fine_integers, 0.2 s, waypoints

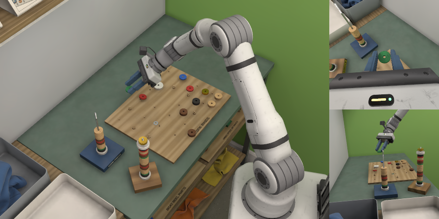R 585 -334 1005, 68 35 -64, 46 -89 1, 31. Base. Camera 242 740 2175, 13 -64 -76, -98 -20 0
58517,-33416,100474,-26037,-6441,-12197,3067,0,0,0

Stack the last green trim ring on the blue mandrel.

59655,-28333,103051,-25756,-6971,-12066,140,3,0,-1
